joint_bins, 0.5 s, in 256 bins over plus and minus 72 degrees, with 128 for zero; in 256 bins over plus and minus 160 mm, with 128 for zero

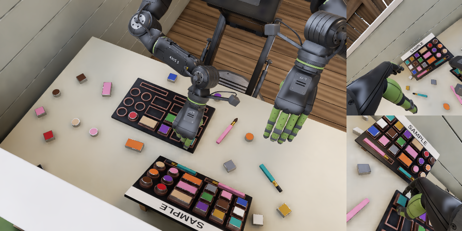R joints 64 4 -74 79 26 -85 67, 554 54 31, 0 -3 -100, 100 2 0, 22, tips 16 22 124, 15 72 125, 6 45 63, -10 42 57, -22 41 52. L joints 79 47 -44 102 61 -102 39, 529 263 292, 0 0 -100, -100 0 0, 96, tips 15 12 123, 21 -106 124, 4 -106 125, -13 -107 122, -28 -104 102. Torso joints 377. Base. Camera 1008 226 965, -47 -24 -85, -45 89 0

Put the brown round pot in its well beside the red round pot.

133 134 130 136 134 123 127 62 128 130 128 128 130 128 128 128 133 128 126 133 128 127 131 128 128 128 128 128 128 128 255 128 128 128 128 128 128 128 128 128 128 128 128 128 128 128 127 128 128 128
